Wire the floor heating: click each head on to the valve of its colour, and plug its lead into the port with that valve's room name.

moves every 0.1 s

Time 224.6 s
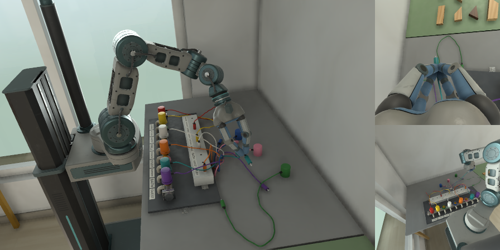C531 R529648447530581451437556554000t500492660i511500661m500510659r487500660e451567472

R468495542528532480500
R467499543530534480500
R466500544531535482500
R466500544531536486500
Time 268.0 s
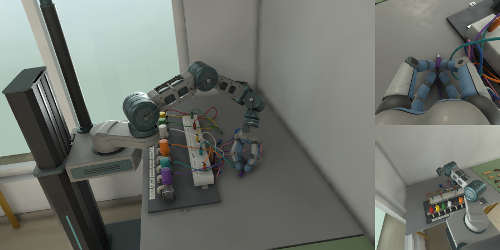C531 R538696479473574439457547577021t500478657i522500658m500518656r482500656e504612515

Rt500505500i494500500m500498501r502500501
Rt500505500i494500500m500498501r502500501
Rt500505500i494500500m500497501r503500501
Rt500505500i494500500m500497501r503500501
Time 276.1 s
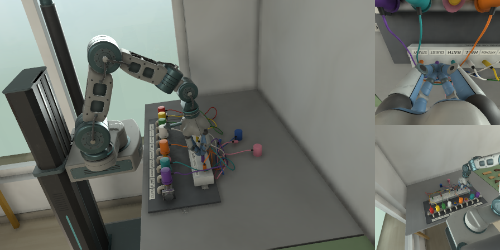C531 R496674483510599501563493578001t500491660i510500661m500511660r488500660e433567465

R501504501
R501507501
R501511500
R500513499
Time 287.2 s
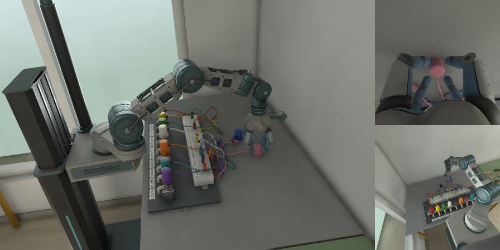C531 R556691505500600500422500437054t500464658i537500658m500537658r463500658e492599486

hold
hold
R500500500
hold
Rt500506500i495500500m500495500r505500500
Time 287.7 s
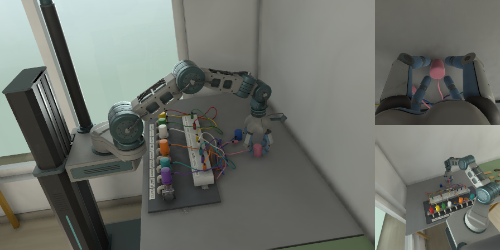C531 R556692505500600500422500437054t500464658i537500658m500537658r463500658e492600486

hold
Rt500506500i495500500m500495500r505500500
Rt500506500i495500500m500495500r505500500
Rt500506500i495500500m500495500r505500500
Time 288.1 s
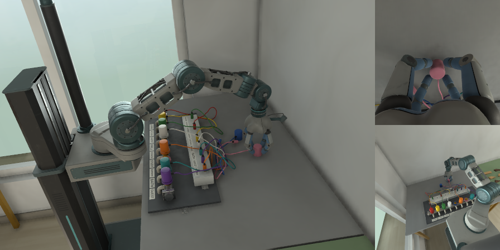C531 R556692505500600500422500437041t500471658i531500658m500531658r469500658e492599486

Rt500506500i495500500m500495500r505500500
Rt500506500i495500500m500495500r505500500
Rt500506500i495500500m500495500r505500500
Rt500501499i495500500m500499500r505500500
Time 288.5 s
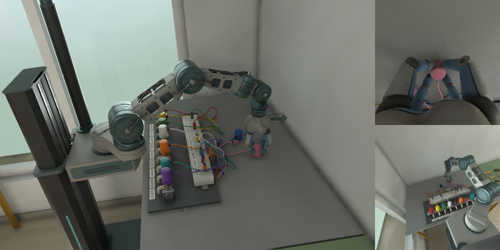C531 R556692505500600500422500437031t500477659i526500658m500527658r474500658e492599486

Rt500508496i491500496m500490495r509500496
Rt500521488i472500484m500470483r528500484
Rt500532480i457500469m500455469r543500469
Rt500535477i454500464m500452463r546500464
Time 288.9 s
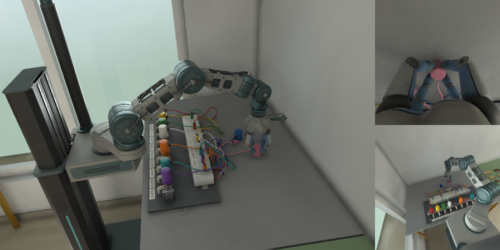C531 R556692505500600500422500437028t500479657i523500657m500525657r476500657e492600486

Rt500534478
Rt500533478
hold
R500499500
R500496500
R499490500
R497477500500498500500
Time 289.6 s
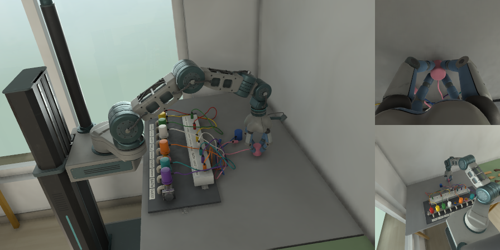C531 R556691505500600500422500437027t500479657i523500657m500525657r477500657e492599486

R494463499500496500500
R487451497500491500500
R478445496499484500500
R469446495499477500500
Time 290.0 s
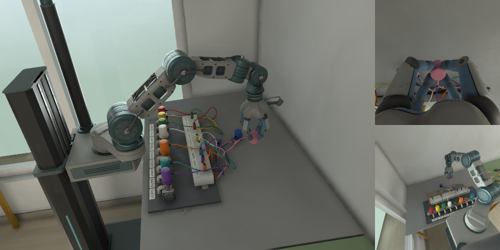C531 R551672504501600500431500427027t500479657i523500657m500525657r477500657e483588484

R463452494500472500500e462473487
R461465493500466501500e462479486
R460477493500461501500
R461489494500457501500
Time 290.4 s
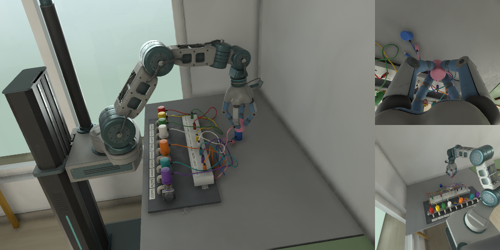C531 R535656501501600500473500404027t500479657i523500657m500525657r477500657e467577478

R461497494499455501500
R460500493499454501500
R460500493500454501500
R461500493500455501500
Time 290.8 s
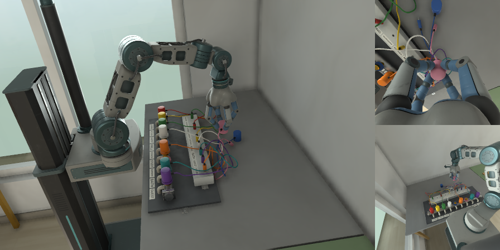C531 R518655497502600500538499408027t500479657i523500657m500525657r477500657e452571473

R461500493499455501500
R461500494499454501500
R461499494500454502500t500532479m500452463
R462499493500455501500
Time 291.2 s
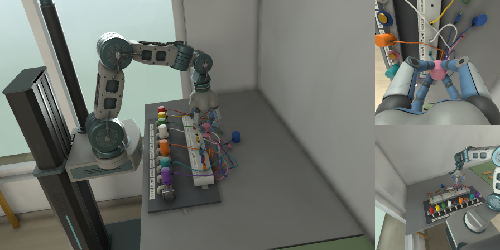C531 R502655494501600500587499451027t500479657i523500657m500525657r477500657e438566468

R462500493499455501500
R461500493499454501500
R461500494500454501500
R461500493500455501500
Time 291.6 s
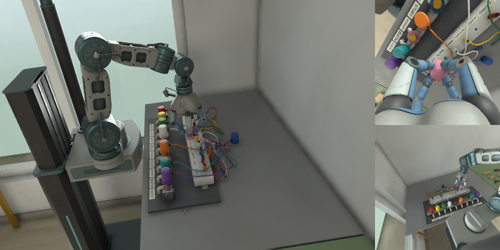C531 R486656491501600500599499516027t500479657i523500657m500525657r477500657e424563463

R461500493499456501500e465498491
R461504493499459501500e466498492
R460509494500465501500
R466518494500475501500
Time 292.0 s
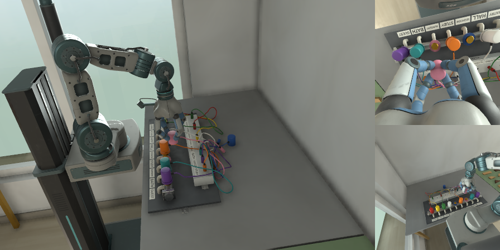C531 R469658488501600500573499569027t500479657i523500657m500525657r477500657e409562459

R474523495500485501500
R483521497
R491515499500498500500
R497508500
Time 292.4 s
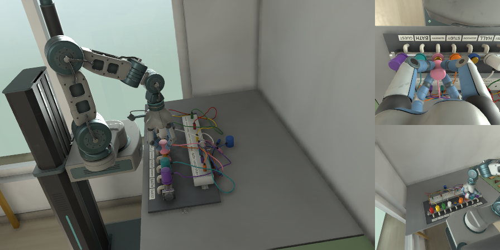C531 R461666486501600500562500578027t500479657i523500657m500525657r477500657e407562458

R499502500
hold
hold
R499504500
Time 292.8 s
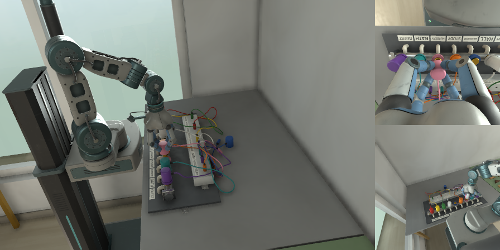C531 R461667486501600500562499578027t500479657i523500657m500525657r477500657e407562458

R499509500
R499513500
R499515500t500532480i454501463r546501463
R499514500e508501509
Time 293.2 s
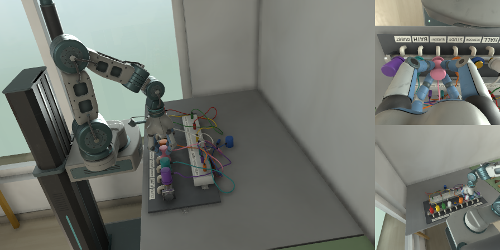C531 R461673486501600500562500578027t500479657i523500657m500525657r477500657e410562459

R500513500e507502509
R499512500e508502507
R499512499e508502505
R499515499t500533478i455500465m500453464r545500465
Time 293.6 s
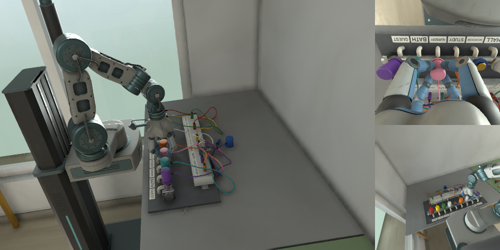C531 R461675486501600500562499578027t500479657i523500657m500525657r477500657e411563462

R499516499
R499516500
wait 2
R499514500t500518491i474500486m500473486r526500486
R499511500t500500501i500500501m500501500r501500500
R499507500t500498500i502500500m500502500r498500500
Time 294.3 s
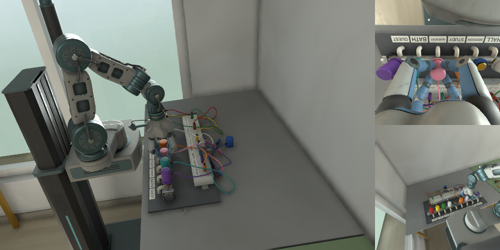C531 R461675486502600500563499578029t500478657i524500657m500526657r476500657e411563461

R499502500t500496500i504500500m500504500r496500500
R500494500t500491500i507500500m500506500r493500500
R502483500t500490500i508500500m500507500r493500500
R508471501500499500500t500494500i505500500m500504500r495500500
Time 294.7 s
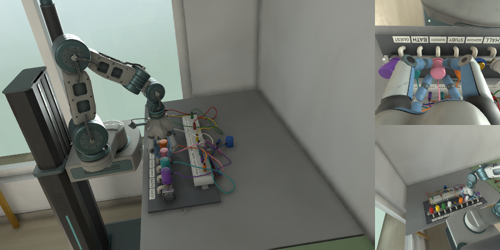C531 R461673486501600500562500578044t500470657i530500657m500532657r469500657e410563461

R516462503500498500500t500498500i502500500m500501500r498500500
R526458506500496500500m500499500
R536459508500494501500
R546469510499491501500
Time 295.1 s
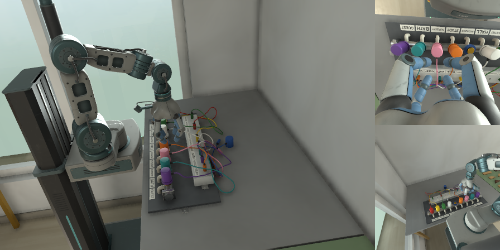C531 R471656488500600500558499582047t500467657i532500657m500533657r467500657e411562459

R553481511499488500500
R559492513500486500500
R562498513500485500500
R564501514500484500500
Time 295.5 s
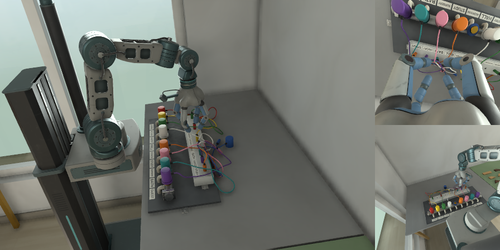C531 R494650494499600500541500591046t500467657i532500657m500533657r467500657e432564466

R563502514500484499500e555515518
R561505513500486499500e554519518
R557509512500488499500
R548517510500491499500
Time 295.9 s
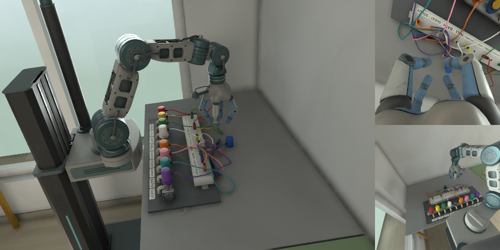C531 R519652500498600500522500598046t500467657i532500657m500533657r467500657e455571474

R536522508500494499500
R520520505
R508515502
R502508500
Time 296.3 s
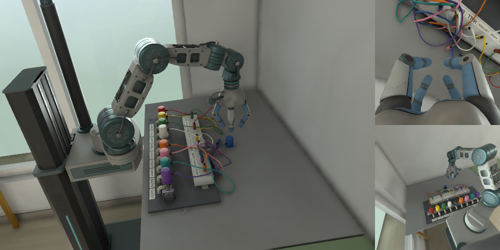C531 R529660503499600500516500599046t500467657i532500657m500533657r467500657e465576478

hold
R500501500500500499500
R500500500
hold
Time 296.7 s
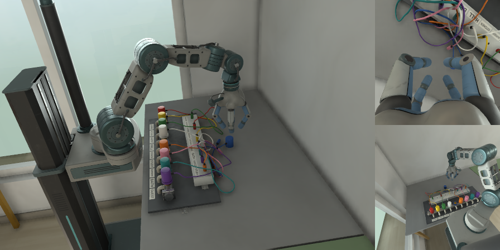C531 R530661503500600500516500599046t500467657i532500657m500533657r467500657e465576478

R500500500500501500500t500505500i495500500m500495500r505500500
R500500500500507500500t500511500i489500500m500489500r511500500
R499500501500514500500t500511500i489500500m500489500r511500500
R499499502500526500500t500503499i495500498m500494498r506500498
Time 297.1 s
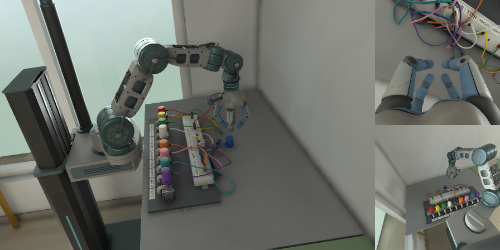C531 R529661503500600500526500597029t500477657i524500657m500525657r475500657e465576478

R499499503500536500500t500513494i479500490m500478490r521500490
R499499503500542500500t500504499i494500498m500493498r506500498
R498499503500544500500t500514493i479500489m500479489r521500489e498501500
R498499503500545500500t500495504i508500505m500508505r492500505
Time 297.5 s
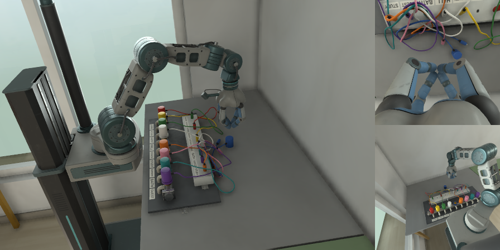C531 R529660504500600500575500566007t500485654i511500652m500511652r488500652e464575479

R498499502500546500500t500503499i494500498m500493497r506500498
R499499503500546500500t500492504i510500505m500509505r490500505
R498499503500546500500t500495503r493500504
R498499503500546500500t500495503i508500504
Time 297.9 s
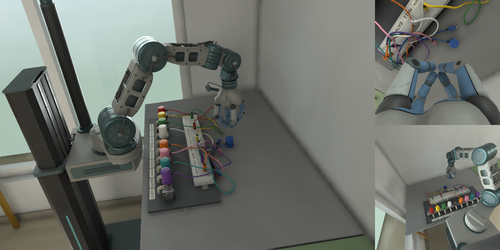C531 R528660505500600500600500505017t500481657i517500655m500516656r483500656e464575479

R498499503500546500500i504500502
R498499503500546500500e499500501
R498499503500545500500
R498499502500545500500
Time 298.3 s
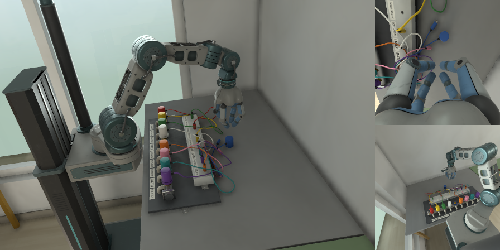C531 R527660506500600500582500442021t500480658i520500657m500520657r480500657e463574480

R498500503500546500500
R497501503500546500500e500501501
R496502503499546501500
R495504503499546502500
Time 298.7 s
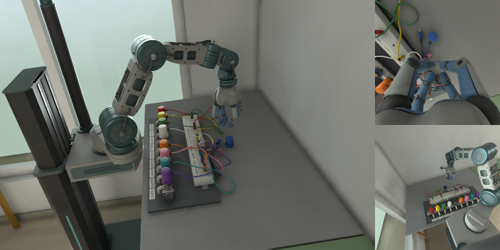C531 R526660507499600500528500404021t500480658i520500657m500520657r480500657e463574480

R495505504499546502500
R494505504499545503500
R494505503499544503500e503503500
R494508503498540502500e502504501
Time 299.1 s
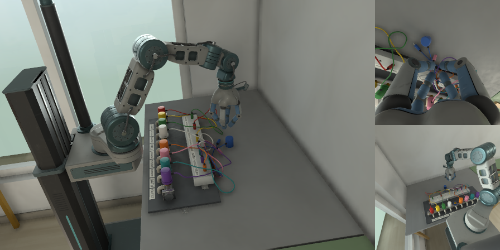C531 R524662509495600500463498407021t500480658i520500657m500520657r480500657e464574481

R493512503498533501500
R492517503499522501500
R491520502499511501500
R493517501
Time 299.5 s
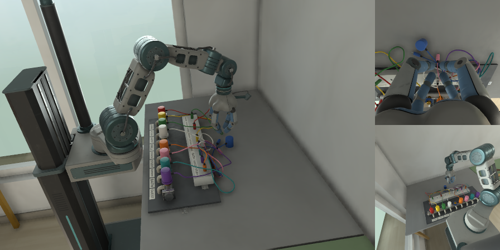C531 R520669510493600499433495426021t500480658i520500657m500520657r480500657e465575482

R495512501
R498506500
hold
hold
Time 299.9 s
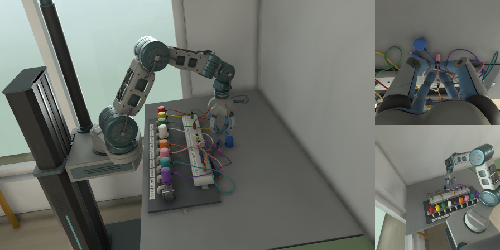C531 R519672510493600499433495426021t500480658i520500657m500520657r480500657e465576482

hold
R500504500
R499509500
R498515500
R498519500
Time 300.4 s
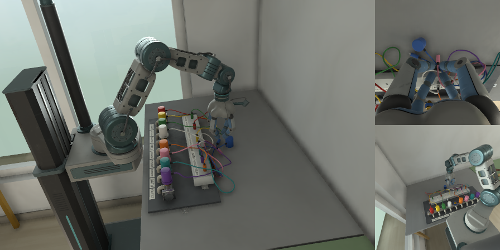C531 R519676510493600499433495426021t500480658i520500657m500520657r480500657e466576483

R497521500
R496520500
R495517499
R494514499
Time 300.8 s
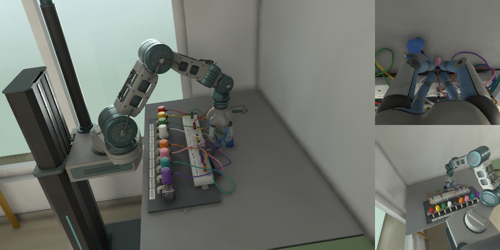C531 R517684510493600499433495426021t500480658i520500657m500520657r480500657e468579484

R493511500
R493509500
R494506500
R496503499
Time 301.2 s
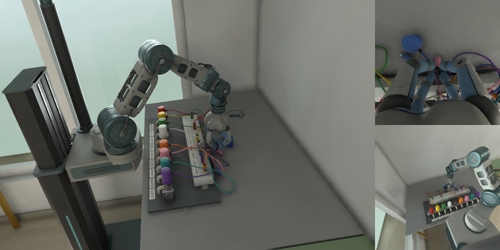C531 R514688510493600499433495426021t500480658i520500657m500520657r480500657e468579484

R498501499
hold
hold
R498502501t500505500i495500500m500495500r505500500
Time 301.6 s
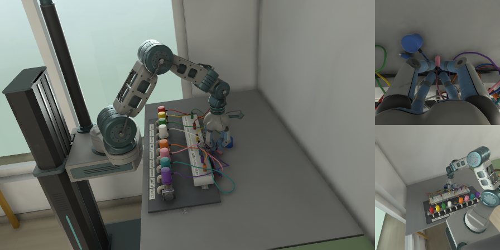C531 R514688509493600499433495426021t500480658i520500657m500520657r480500657e467579484

R496503502
Rt500505500i495500500m500495500r505500500
R499501501t500506500i495500500m500495500r505500500
Rt500505500i495500500m500495500r505500500
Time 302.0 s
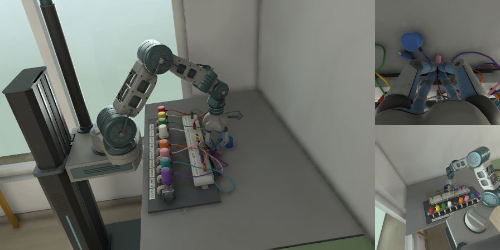C531 R513689510493600499433495426010t500486658i515500657m500515658r485500658e467579484

Rt500506500i495500500m500495500r505500500
Rt500506500i495500500m500495500r506500500
Rt500507499i494500499m500493499r507500499
R502499500t500508499i493500499m500492499r508500499
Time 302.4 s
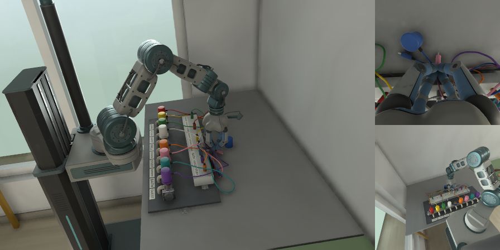C531 R513689510493600499433495426003t500490659i512500659m500512659r488500660e467579484

R503497500t500509498i492500499m500491498r510500498
R506495501i491500498m500490497r511500497
R509493501t500507497m500491497r509500497
R511492501500499499500t500511495i488500494m500487494r514500493
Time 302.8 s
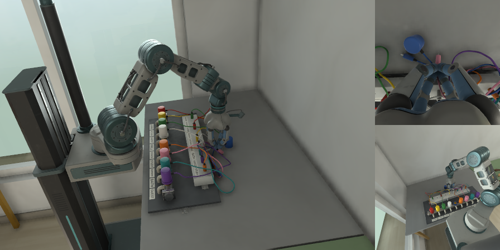C531 R515687510493600499433495426002t500491661i511500661m500512661r488500662e468579484

R513491501501498499500t500514493i483500491m500482491r519500490
R514489502501496498500t500515492i482500490m500481490r520500489e502503499
R515489502500496498500t500515492m500481490r520500489
R514488501500496497500
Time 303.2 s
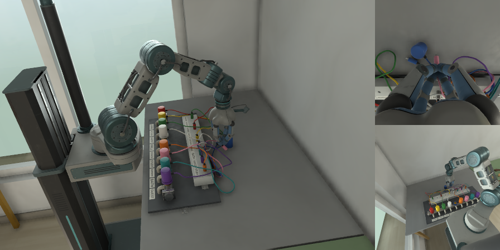C531 R521683511495600500437497423000t500492661i511500660m500511661r489500661e469580484

R515488502500495497500
R515488502501494498500
R516489503501494498500
R517489505500492498500
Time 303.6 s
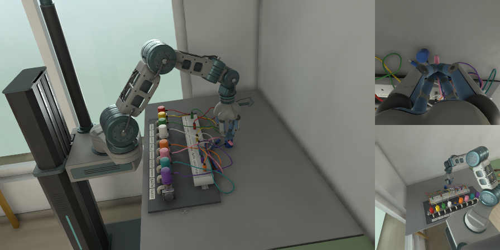C531 R527678512499600501443500418000t500492661i511500660m500511661r489500661e470579484

R517489507500490499500
R518489508500488499500
R519489508500487499500
R518489509500487500500
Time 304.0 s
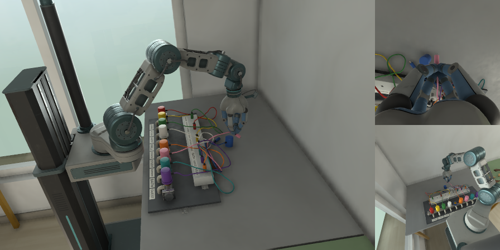C531 R535673515500600501458501409000t500492661i511500660m500511661r489500661e474580487

R517491509500488500500
R513493506500490500500
R508495504500494500500
R504498502500497500500
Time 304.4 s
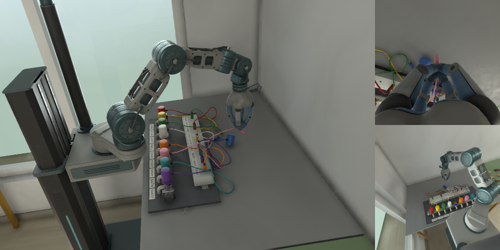C531 R540670518500600501471500404000t500492661i511500660m500511661r489500661e478582489

hold
hold
hold
hold
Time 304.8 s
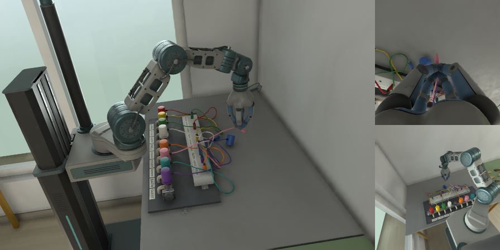C531 R540670518500600500472500404000t500492661i511500660m500511661r489500661e478582490

hold
hold
hold
hold
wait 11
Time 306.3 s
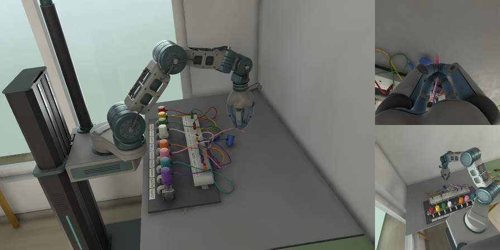C531 R540670518500600500472500404000t500492661i511500660m500511661r489500661e478582490

hold
hold
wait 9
R498498503500494500500m500482490
R496496508500486500500t500514493i484500491r518500490
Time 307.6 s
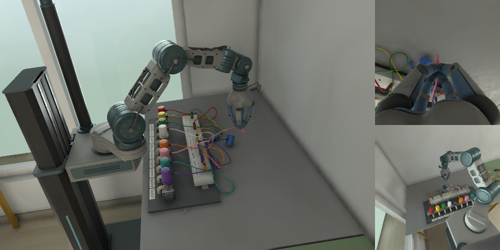C531 R540669519500600500478500403000t500492661i511500660m500511661r489500661e478582490

R492493514500475499500t500513493m500483491
R488492519500466499500i485500492m500484491r517500491e492497506
R485491522499460499500e489498507
R484490521499457499500
